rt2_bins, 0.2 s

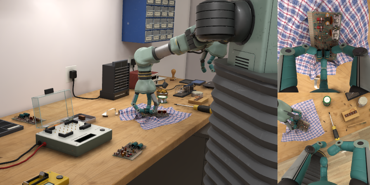R 524 2 976, 44 19 -88, -7 -97 -24, 10, tips 0 0 146, 16 9 109, -16 10 108. L 578 238 777, -7 -7 -100, -87 -48 10, 34, tips 0 31 133, 24 -14 131, -14 -8 132. Camera -817 650 1215, 94 -25 -23, -25 -97 4

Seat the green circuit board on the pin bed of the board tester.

0 128 128 128 128 128 128 238 128 128 128 128 128 128 128 128 128 128 128 138 128 128 128 221 128 128 128 128 128 128 128 128 128
